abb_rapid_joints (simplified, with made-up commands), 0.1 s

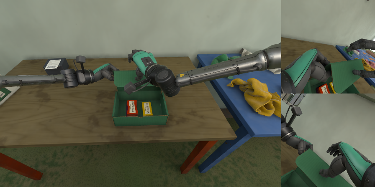R joints 113 30 -125 112 -4 -51 119, 571 26 1032, 61 29 -74, 68 31 67, 64, tips 17 5 125, 21 84 126, 4 85 125, -12 85 121, -27 87 109. L joints 97 45 -123 81 39 23 119, 602 81 965, -5 -90 -43, -99 10 -9, 3, tips 14 -26 124, 20 -44 123, 4 -45 123, -13 -47 122, -28 -49 109. Torso joints 277. Base. Head 0 40. Camera 120 0 1335, 71 0 -71, 0 -100 0
T_ROB_R: MoveAbsJ [112.9,30.3,-124.8,112.3,-4.2,-50.8,119.1], v10, fine, tool0;
T_ROB_R: g_MoveTo 64.3;
T_ROB_R: Set_thumb [17.4,5.0,124.6];
T_ROB_R: Set_index [20.9,84.0,125.8];
T_ROB_R: Set_middle [3.7,84.5,125.2];
T_ROB_R: Set_ring [-12.4,84.5,121.3];
T_ROB_R: Set_little [-27.5,87.2,109.0];
T_ROB_L: MoveAbsJ [97.4,44.6,-123.0,81.2,39.1,23.1,119.2], v10, fine, tool0;
T_ROB_L: g_MoveTo 3.3;
T_ROB_L: Set_thumb [14.4,-26.0,123.6];
T_ROB_L: Set_index [20.1,-43.7,123.2];
T_ROB_L: Set_middle [4.3,-44.8,122.7];
T_ROB_L: Set_ring [-12.9,-47.2,121.7];
T_ROB_L: Set_little [-27.7,-48.7,109.3];
Set_torso [277.5];
Set_base [0.0,0.0,0.0];
Set_head [0.0,39.9];

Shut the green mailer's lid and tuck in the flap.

T_ROB_R: MoveAbsJ [110.3,30.6,-124.8,113.2,-7.1,-53.2,119.5], v150, fine, tool0;
T_ROB_R: g_MoveTo 68.1;
T_ROB_R: Set_thumb [16.6,1.9,124.3];
T_ROB_R: Set_index [20.9,83.9,125.8];
T_ROB_R: Set_middle [3.7,84.7,125.2];
T_ROB_L: MoveAbsJ [90.7,48.2,-115.7,84.1,38.9,23.8,105.9], v300, fine, tool0;
T_ROB_L: g_MoveTo 0.0;
T_ROB_L: Set_thumb [12.3,-54.5,113.3];
T_ROB_L: Set_index [19.4,-34.5,118.7];
T_ROB_L: Set_middle [6.3,-28.5,110.6];
T_ROB_L: Set_ring [-12.7,-47.5,121.4];
T_ROB_L: Set_little [-27.1,-49.4,109.2];
Set_base [0.1,0.1,0.0];
Set_head [0.1,40.0];
